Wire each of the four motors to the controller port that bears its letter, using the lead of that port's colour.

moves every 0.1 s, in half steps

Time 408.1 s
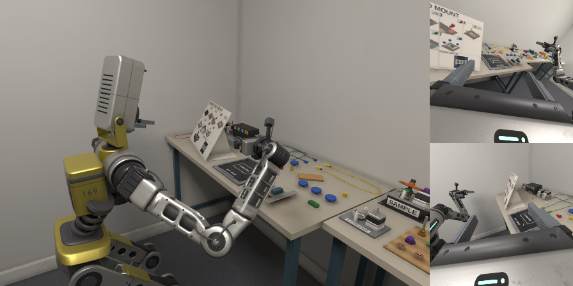C518 R526571481470507595595501530110e502621402 L417584577599507487487487402110e368651573

hold
R500496500 L500496500
R500488500e500488500 L500488500e500488500
R500478500e498476500 L500478500e500476498
R500466500e498466500 L500466500e501466496
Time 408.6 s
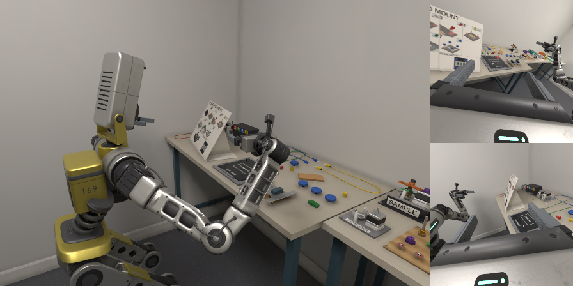C518 R526568481470507595595501530110e502618402 L417580577599507486487487402110e368648573

R500458500e500458500 L500458500e500458500
R500448500e504452501 L500448500e496450507
R500446500e504450501 L500446500e495448511
R500452500e502454500 L500452500e499454506
R500460500e500460500 L500458500e500458500
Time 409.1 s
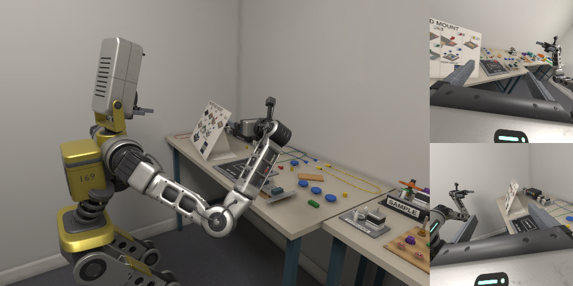C518 R526554481470507595595501530110e502606403 L417567577599507486487487402110e367636575

R500462500e498462500 L500462500e501462496
R500460500e500460500 L500462500e501462496
R500458500e500458500 L500458500e500458500
R500458500e500458500 L500456500e500456502
R500460500e500460500 L500460500e502460498
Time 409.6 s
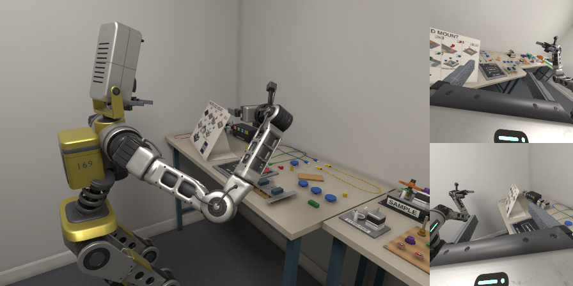C518 R526543481470507595595501530110e502594403 L417556577599507487487487402110e367624575

R500460500e500460500 L500462500e502462498
R500460500e500460500 L500460500e500460500
R500460500e500460500 L500460500e500460500
R500460500e500460500 L500460500e500460500
R500462500e500460500 L500460500e500460498
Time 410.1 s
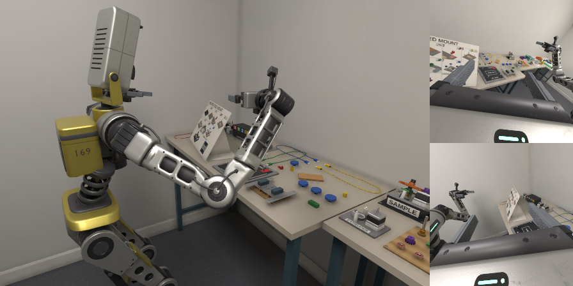C518 R526532481470507595595501530110e502584403 L417545577599507487487487402110e367614574

R500460500e500458500 L500458500e500458498
R500460500e498458500 L500460500e501460496
R500464500e497462497 L500466500e504464493
R500474500e497470497 L500476500e505474489
Re498484498 L500488500e502486492
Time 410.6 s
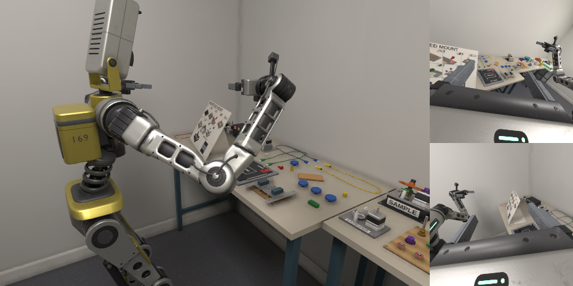C518 R526524481470507595595500530110e502573402 L417536577599507487487487402110e368604573

hold
hold
R500496500
hold
hold
hold
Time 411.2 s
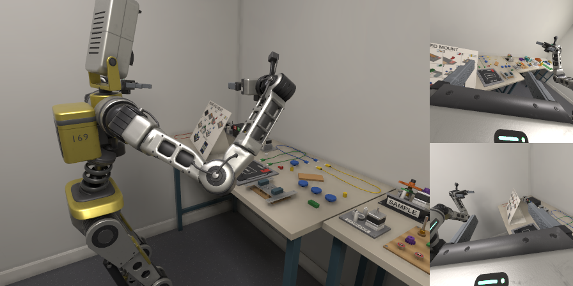C518 R526524481470507595595501530110e502573402 L417536577599507487487487402110e368603573

L502500500497502503500
L506502501494502507500
R500500500 L510506502493504513500
L512510503489506520500
L515514505484506525500
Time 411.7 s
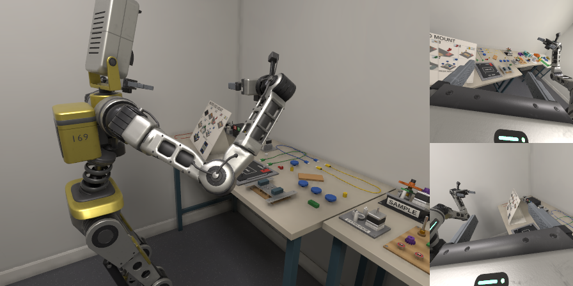C518 R526524481470507595595500530110e502573402 L420538577597518482486479403110e364600575

L517518508481504531500e476466527
L519524508480504537500
L520530511476502542500
L517536514473496549500
L515542518472492555500
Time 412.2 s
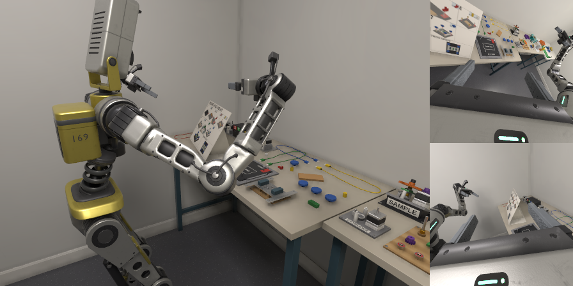C518 R526524481470507595595501530110e502573402 L425546580583549474499455411110e356588583

L509548523471486559500e465430529
L502556527471480565500e467424528
L495558534473472568500e466416523
L484560537474464572500e467408519
L470560543478458573500
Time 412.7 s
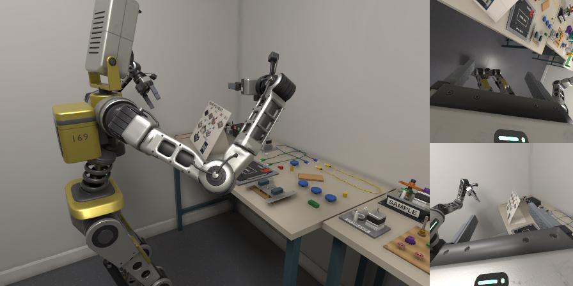C518 R526524481470507595595500530110e501573402 L423561589547584472551449431110e346566590

L455558547482452574500
L442550551486444573500
L431542554492440572500
L420532556499438571500e493398492
L412518554503436568500e499398487
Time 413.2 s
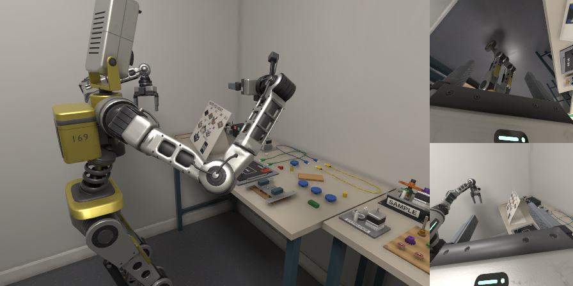C518 R526524481470507595595501530110e502573402 L405573603497597476597497478110e342540591

L404502553509434563500e502404482
L403494550511436560500e507410479
L406486553513440552500e515418479
L414480557513446542500e523426480
L424476559514456532500e528438486
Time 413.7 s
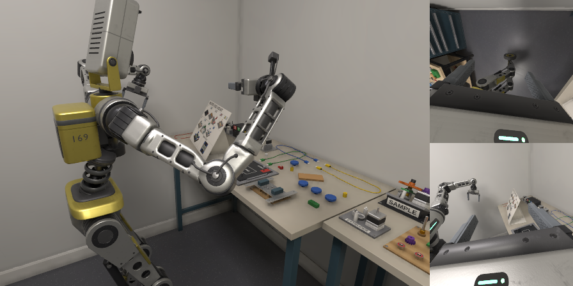C518 R526524481470507595595501530110e502573402 L381570618465590475584542534110e345517585

L435472555515464526500e529450488
L445470547516472522500e529458490
L453470539514476519500e526466491
L460470532513480515500e524472493
L470476524512486511500e520478494
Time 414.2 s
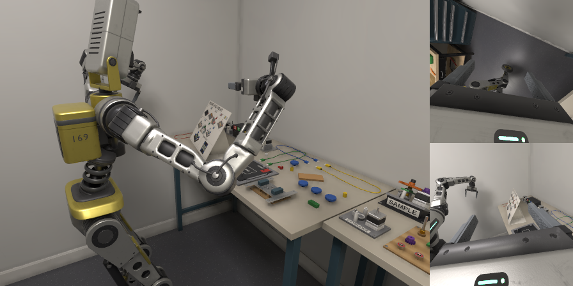C518 R526524481470507595595500530110e502573402 L367562629456586476564549559110e352506583

L480482516508492508500e513484495
L490490510505496505500
L497496505
hold
hold
B501500499
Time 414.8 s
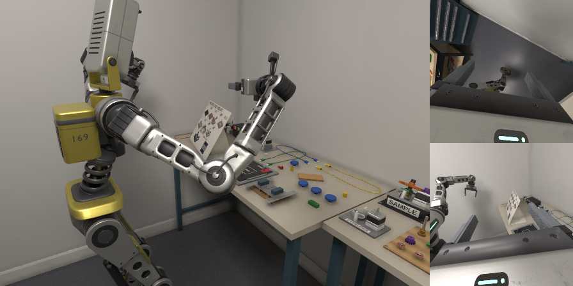C518 R526524481470507595595500530110e502573402 L365560631454586478561549562110e354504582

B508500490
B521500474
R506502499 L506500501 B535499457
R508504500 B546497444
L506500501 B552497437
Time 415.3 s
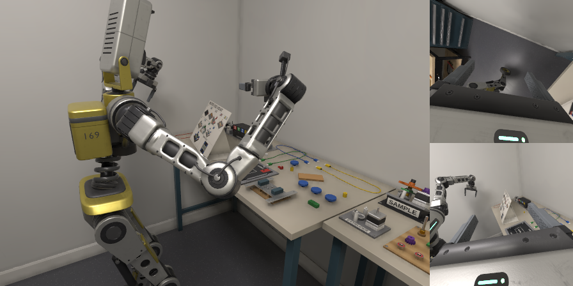C518 R538523473481507598598500519110e504573397 L395560640452586483568549554110e378504593

B553497436
B548498441
B538498452
B525499469
B511499486
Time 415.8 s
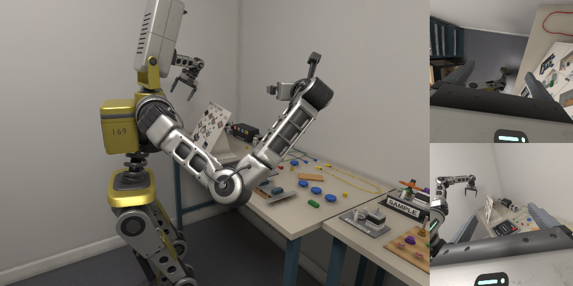C518 R557524456500507600600501500110e508573389 L449560648449585493577550540110e423504605

R495498503 L492500500 B509500492
B520500486
B537499474
R510506500 L512502501 B550498465
B556498461
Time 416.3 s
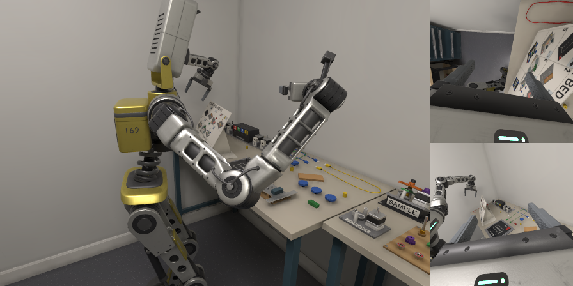C518 R567524450508507599600501492110e515573386 L474560650449586497580549534110e445504609

B556498461
R498498500 B549499465
B538499472
B524499483
R496498501 L492498500
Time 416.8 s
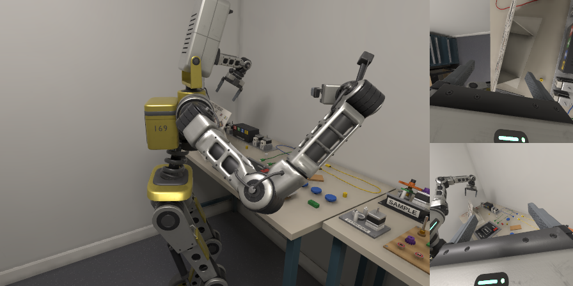C518 R586524439519507598598501481110e526573382 L516560648448586503583550525110e482504611

hold
hold
hold
hold
R500500500
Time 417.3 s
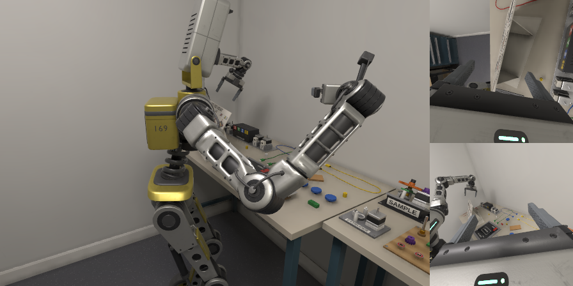C518 R585524439519507598598501481110e526573382 L515560648449586503583549525110e481504611

hold
hold
hold
L490518500500500500460e497496497
L478538499500500500460e491492496
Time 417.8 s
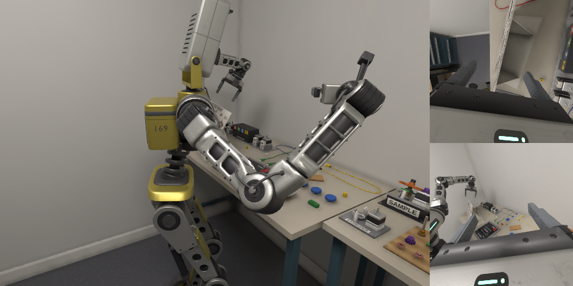C518 R585524439519507598598501481110e526573382 L514562648449586503583549525087e481503611

L467556499500500500460e479500502
L461566500500500500484
L463564500
L469550501
L477538501
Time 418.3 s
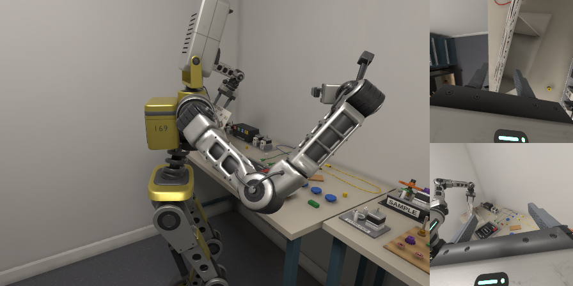C518 R585524439519507598598501481110e526573382 L505577648448586503583549525056e475505612

L484528500
L487522501
L490516500
hold
L498502500
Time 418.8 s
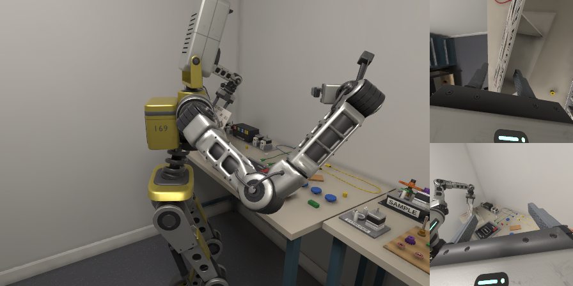C518 R585524439519507598598501481110e526573382 L502582648449586503583549525056e474506613

hold
L500500500500500500460
L500500500500500500460
L500500500500500500460
L500500500500500500484
hold
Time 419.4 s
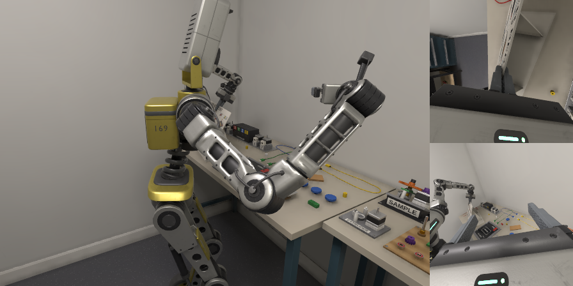C518 R585524439519507598598501481110e526573382 L502582648448586503583549525002e474506613

hold
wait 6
L500488498
L501474494500498500500
L503462486500492500500
L505458477500488500500
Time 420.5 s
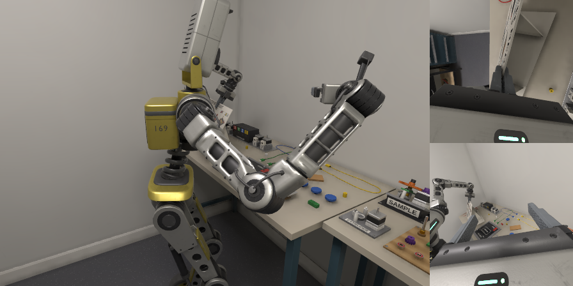C518 R585524439519507598598501481110e526573382 L503577646449586501583549528003e473504611

L506462462500482500500
L509466449498476498500
L511470439498470498500
L515472434500468498500
L519476431500466500500
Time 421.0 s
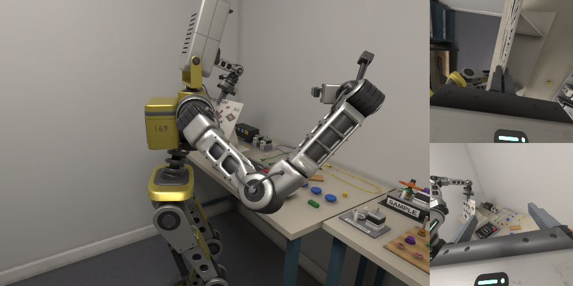C518 R585524439519507598598500481110e526573382 L506568631453587488574547548003e471499607

L526476430500466500500
L531478431502468498500
L533482432504468499500
L530488431502466498500e493498496
L523494433500468502500e489506506
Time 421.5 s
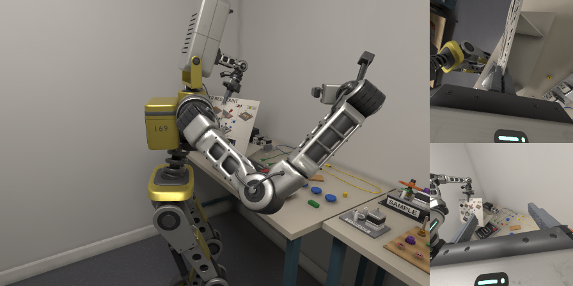C518 R585524439519507598598501481110e526573382 L514564613460588476556544570003e471494603

L512500443495472503500e491504502
L506504454495476503500e491506504
L501506466495480503500e488512510
L498508473495484503500e490512510
L496508481495490503500e494508507
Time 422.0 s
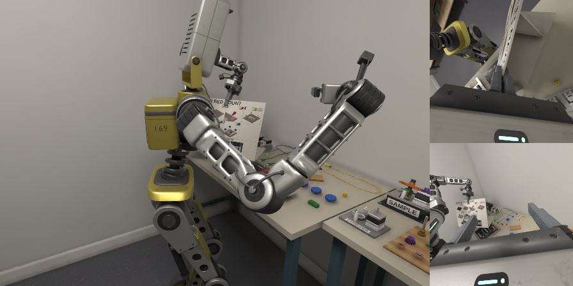C518 R585524439519507598598500481110e526573382 L514566602463586466540548578003e468496604

L499504485495494503500
L500500492
hold
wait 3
R502502500
R508508502496500499500
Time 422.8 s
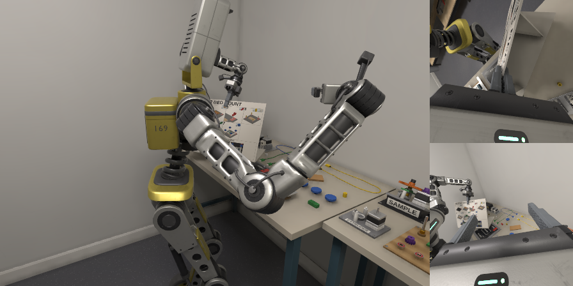C518 R585524439519507598598500481110e526573382 L514566601463586464538549578003e468496605

R518520504490502498500
R529534506484504497500
R541550509477504495500
R549566509468504495500
R556580506462506496500e516480503
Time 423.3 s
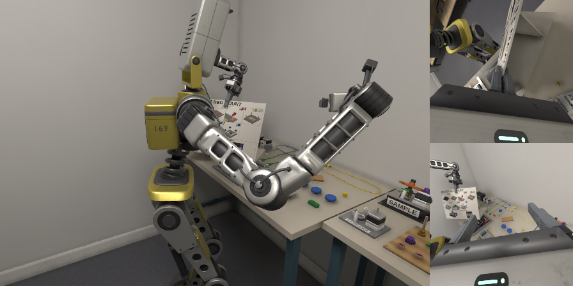C518 R594535441522523595598494479110e529571384 L514566601463586464538549578003e468496605

R559594501454504494500e514474501
R560604489446502492500e519474506
R557610474442500493500e521474509
R552614460435498496500e521470509
R545610442431496497500e519468508
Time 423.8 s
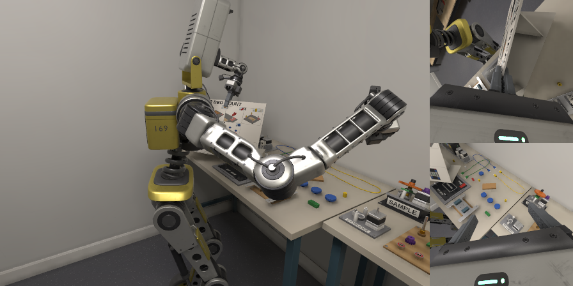C518 R609563437525565572597479485110e534563386 L514566601463586464538549578003e468497605

R537602424431494499500e517468508
R529590406430494503500e515462505
R519574394431494507500e513466507
R509554385432492510500e511466506
R503538386436492511500e511470506
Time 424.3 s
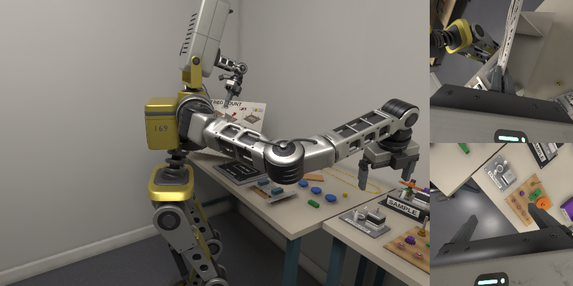C518 R616585411518596520598481506110e539554388 L514566601463586464538549578003e468496605

R498522389442494512500e507474506
R491508400450496512500e506472501
R490498414459498511500
R489494428467498511500
R493492449476498509500
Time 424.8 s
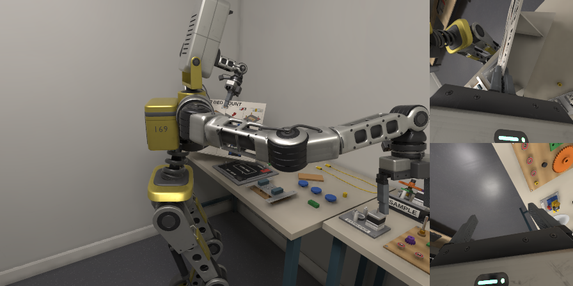C518 R614587386507597478599497516110e540548389 L514566601463586464538549578003e468497604

R494496470485500505500
R498498489
R498500498
hold
R500500500
hold
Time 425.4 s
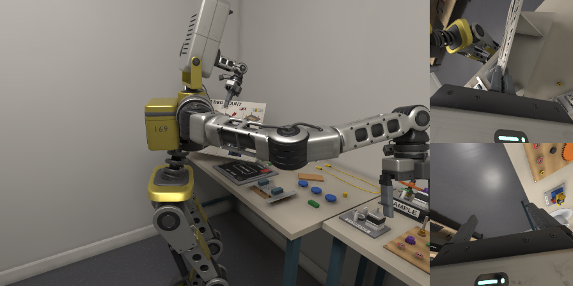C518 R613586382505596471599500516110e540547389 L514566601463586464538549578003e468497604

B500500502
B500500506
B500500512
B500500517
B500500523
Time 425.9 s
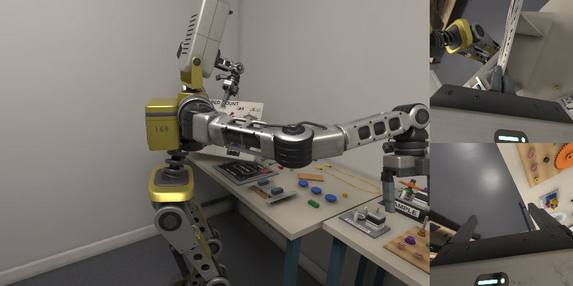C518 R618586388506596471598500520110e543547391 L510566603464586462535549580003e464497604

R502500502 B500500528
L498498502 B500500533
B500500537
B500500542
B500500547
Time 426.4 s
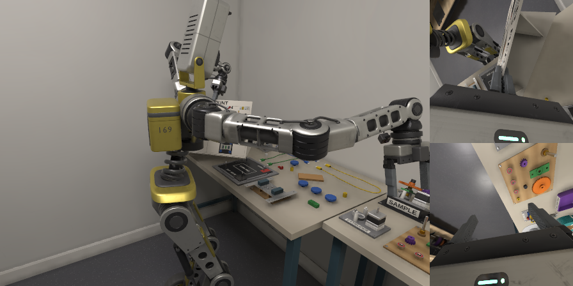C518 R631586410510596472594500533110e556547402 L494566607470586458524549584003e450497603

B500500552
B500500556
B500500560
R500500502 B500500564
R500500502500498500500 B500500567
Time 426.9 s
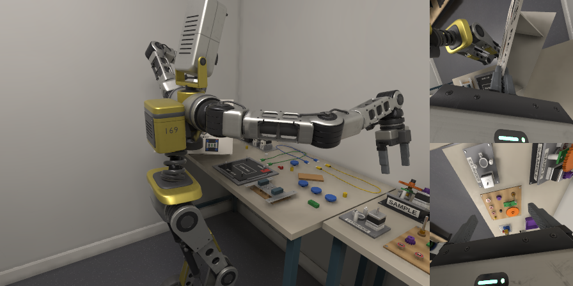C518 R645586448516596475585500553110e574547423 L468566610480586452504549587003e427497596

L498498500498498500500 B500500570
B500500574
B500500577
B500500579
R502500500 B500500581
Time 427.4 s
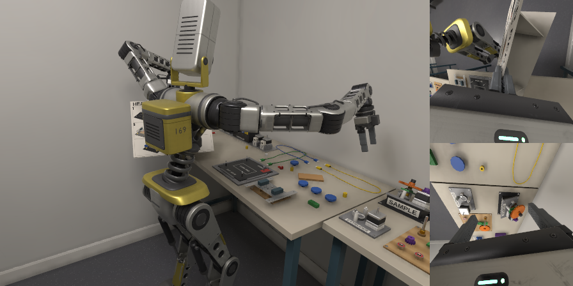C518 R651586500522596481566500575110e589547455 L435566605495585448479550584003e400497581

B500500583
B500500584
B500500585
B500500587
B500500587
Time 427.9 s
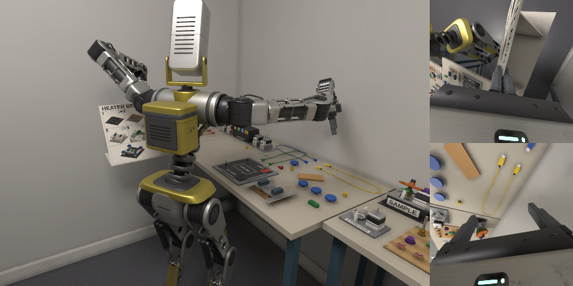C518 R640586557527596489539500592110e595547495 L401566589512585449454550573003e376497555

B500500587
B500500587
B500500587
B500500586
B500500585
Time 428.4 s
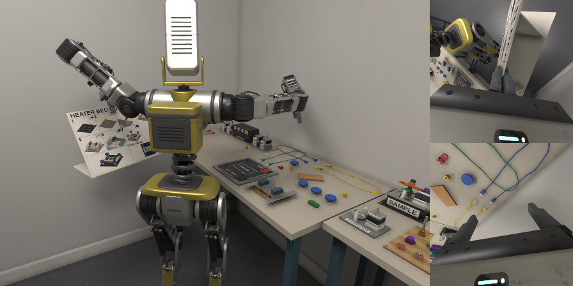C518 R610586609529596498507500600110e588547536 L374566562527585456432550555003e361497522

B500500583
B500500581
B500500579
B500500577
B500500575
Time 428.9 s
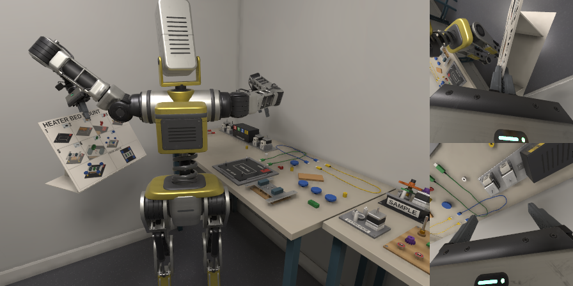C518 R570586646529596507477500597110e570547569 L358566532539585466419550532003e358497488

B500500572
B500500568
B500500564
B500500560
R500500498 B500500557
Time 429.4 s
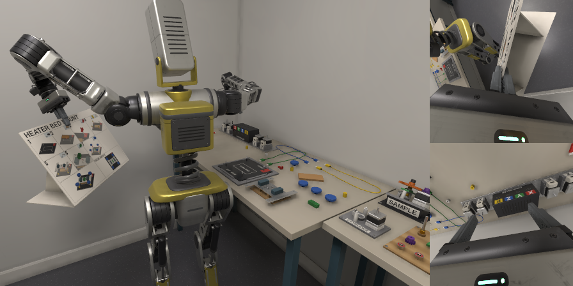C518 R530586666526596513454500589110e548547592 L352566504546585476414550512003e362497461

R502500498 B500500553
B500500548
L502498502 B500500543
B500500539
B500500534
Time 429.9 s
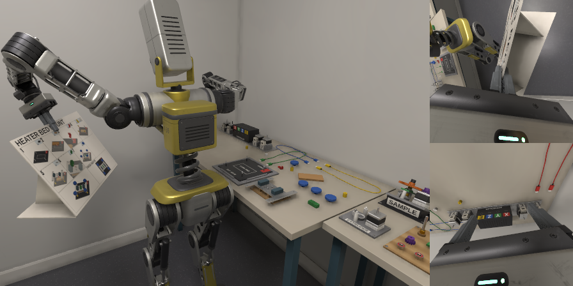C518 R500586673523596518440500580110e530547605 L352566484550585484413550497003e370497443

B500500529
R502500500 B500500523
B500500518
R504500499500502500500 L500498502500502500500 B500500513
B500500508
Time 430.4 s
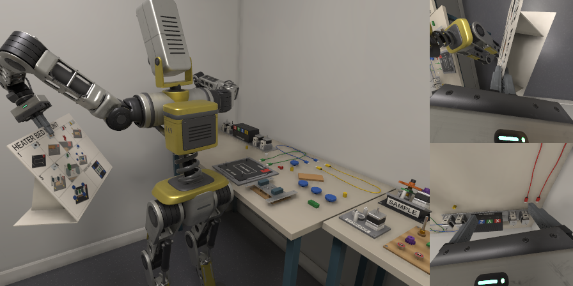C518 R488586675522596519435500576110e520547609 L353566476550586488413549491003e374497435

B502500502
B509500496
B521500489
B534500483
B545499478
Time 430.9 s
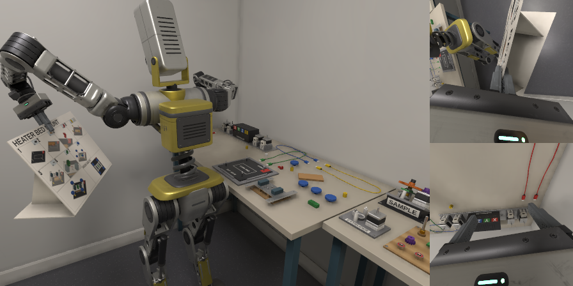C518 R488586683523596519438500578110e519547614 L346566488550586486413549495003e368497444

L499500504 B554499474
R502502502 B561498470
B564498468
B564498468
B560499470
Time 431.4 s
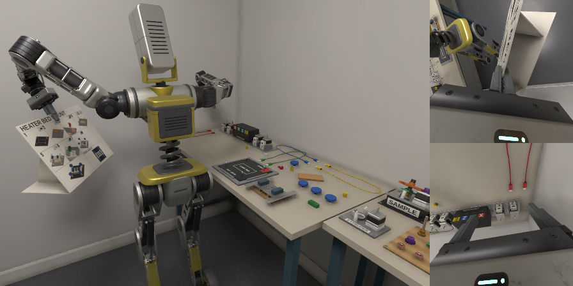C518 R492587707525596516447500585110e514547635 L329567530548586480413549504003e346497482

L500498500 B555499473
B546499477
B536499482
R500498498 L503498495 B524499488
B511500494
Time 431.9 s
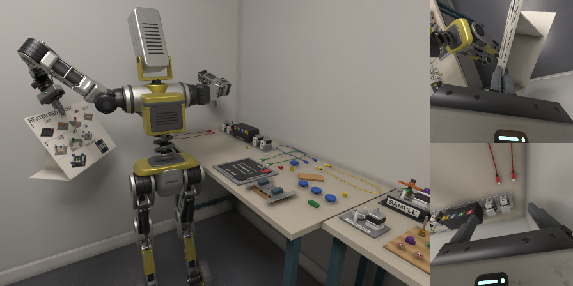C518 R495587722526596514453500588110e512547650 L320567557546586477414549510003e332497511

hold
hold
hold
hold
L500498502
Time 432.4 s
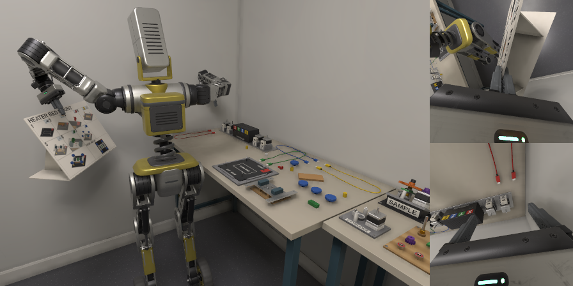C518 R495586722526596514453500588110e512547650 L320567556546586477414549510003e332497511

hold
hold
hold
R500508500e500506500 L500506500e500506500
R500520500e500520500 L500520500e500520500
R500536500e500536500 L500536500e500536500
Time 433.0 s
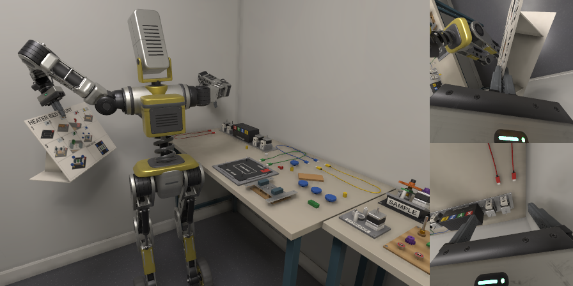C518 R495590722526596514453500588110e512549651 L320570557546586477414549510003e332499512

R500548500e500546500 L500546500e498546500
R500554500e502548500 L500550500e498548500
R500552500e500548500 L500550500e498546500
R500544500e500544500 L500544500e500544500
R500540500e500542500 L500540500e500542500
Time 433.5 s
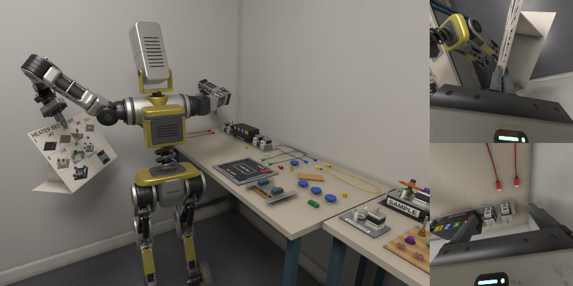C518 R495603722526596514453500588110e513562650 L320583556546586477414549510003e332511512

R500538500e500540500 L500536500e500540498
R500530500e498536500 L502526500e504536499
Re498520500 Le504522499
L500500500
hold
